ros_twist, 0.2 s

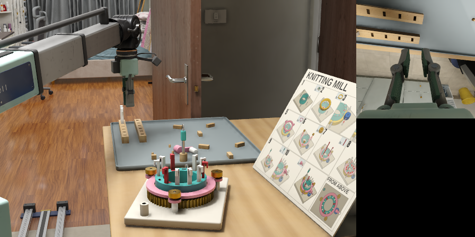R 823 306 138, 0 -1 -100, -49 -87 1, 21. Base. Camera -260 -863 479, 72 64 -24, 66 -75 -1

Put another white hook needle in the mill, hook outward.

twist: {linear: {x: 0.133, y: 0.197, z: -0.003}, angular: {x: -0.04, y: 0.00, z: -0.30}}
gripper: {position: 0.021}
cmd_vel: {linear: {x: 0.000, y: 0.000}, angular: {z: 0.00}}
